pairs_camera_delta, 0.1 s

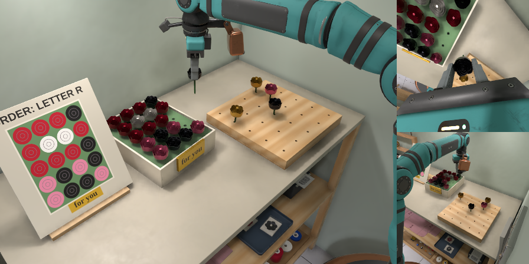R -12 -179 1034, -2 78 63, -5 -63 78, 40. Camera 1515, 1 -78 -63

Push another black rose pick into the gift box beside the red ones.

position x=-52 y=+28 z=-20 rotation rx=-0.1 ry=-0.2 rz=-1.2 grip=-4
